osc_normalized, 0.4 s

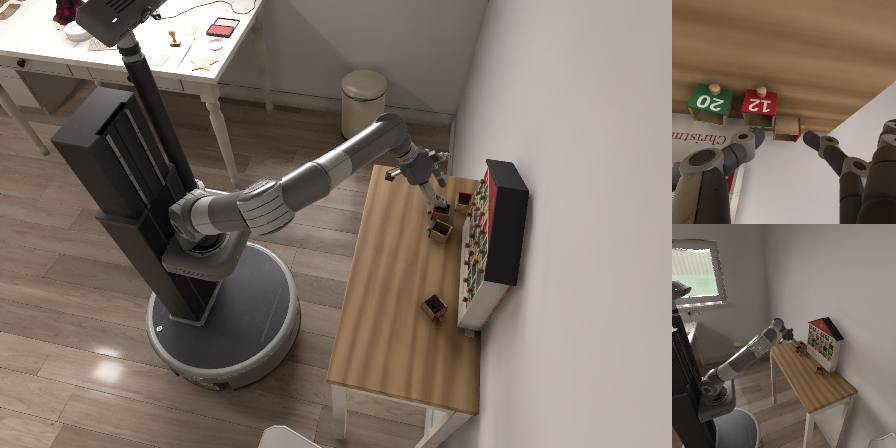R 729 253 69, 64 7 -77, -12 99 0, 52, tips 0 -39 176, 30 124 157, 0 36 179, -30 122 159. Base. Camera 627 -616 1050, -14 56 -81, 97 24 -1

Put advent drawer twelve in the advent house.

[-0.025, -0.057, -0.007, 0.070, 0.006, -0.002, 0.32, 0.000, 0.000, 0.000, 0.000, 0.000, 0.000, 0.000, 0.000, 0.000, 0.000, 0.000, 0.000, 0.000, 0.000, 0.000]
